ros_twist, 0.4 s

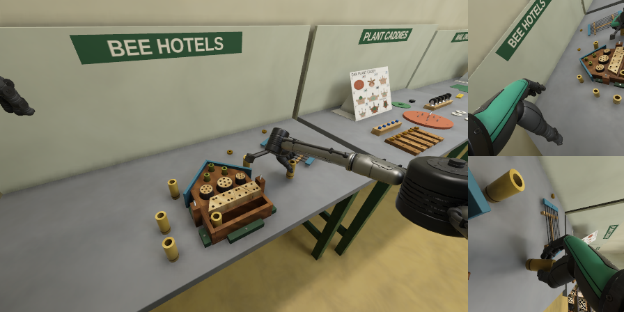R 666 -273 69, -6 -52 -85, 99 -12 0, 24, tips 15 27 124, 23 65 125, 6 68 125, -10 42 58, -22 41 53. L 410 330 397, 0 0 -100, -99 16 0, 96, tips 15 12 123, 21 -106 124, 4 -106 125, -13 -107 122, -28 -104 102. Base. Head -5 31. Camera 132 -9 522, 80 -8 -59, -9 -100 1

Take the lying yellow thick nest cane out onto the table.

right_twist: {linear: {x: 0.002, y: 0.001, z: -0.010}, angular: {x: 0.00, y: 0.00, z: 0.00}}
right_gripper: {position: 0.008}
right_thumb: {thumb_x: 0.000, thumb_y: 0.011, thumb_z: -0.003}
right_index: {index_x: 0.000, index_y: -0.007, index_z: 0.000}
right_middle: {middle_x: 0.000, middle_y: -0.004, middle_z: -0.001}
right_ring: {ring_x: -0.002, ring_y: 0.002, ring_z: -0.004}
right_little: {little_x: 0.001, little_y: 0.002, little_z: -0.004}
left_twist: {linear: {x: 0.000, y: 0.000, z: 0.000}, angular: {x: 0.00, y: 0.00, z: 0.00}}
left_gripper: {position: 0.096}
left_thumb: {thumb_x: 0.000, thumb_y: 0.000, thumb_z: 0.000}
left_index: {index_x: 0.000, index_y: 0.000, index_z: 0.000}
left_middle: {middle_x: 0.000, middle_y: 0.000, middle_z: 0.000}
left_ring: {ring_x: 0.000, ring_y: 0.000, ring_z: 0.000}
left_little: {little_x: 0.000, little_y: 0.000, little_z: 0.000}
cmd_vel: {linear: {x: 0.000, y: 0.000}, angular: {z: 0.000}}
head: {pan: 0.00, tilt: 0.00}
